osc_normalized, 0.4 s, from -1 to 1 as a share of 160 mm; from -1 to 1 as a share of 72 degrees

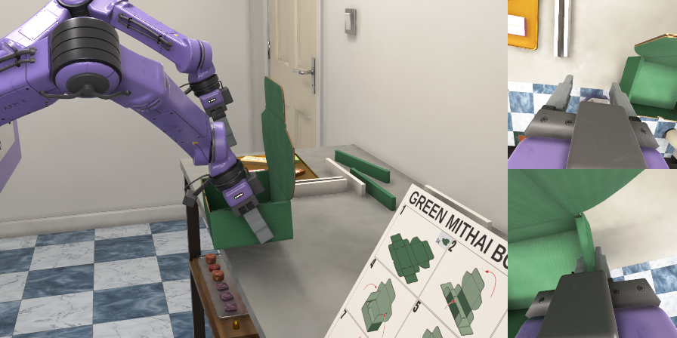R 607 -155 85, 47 -3 -88, -6 -100 0, 13. L 596 185 198, 34 -1 -94, -4 -100 0, 70. Base. Camera 376 -1270 539, 18 94 -27, 98 -20 -3

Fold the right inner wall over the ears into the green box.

[0.000, 0.004, 0.003, 0.000, 0.000, 0.000, 0.91, 0.000, 0.005, 0.000, 0.000, 0.000, 0.000, -0.50, 0.000, 0.000, 0.053]
